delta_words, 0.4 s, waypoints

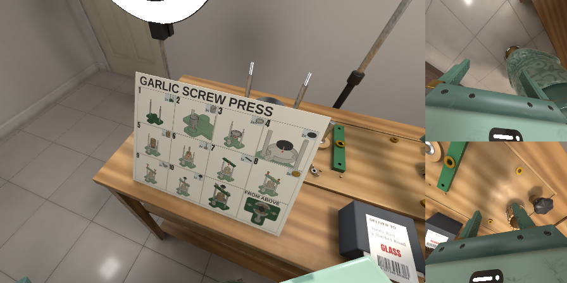R 558 353 313, 0 100 1, 89 0 46, 68. L -376 648 -62, 0 100 0, 97 0 23, 110. Base. Camera 1304, 0 78 63, 100 0 0

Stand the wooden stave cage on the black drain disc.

R right 77 down 21 near 41 cw 5 L right 0 B500500500
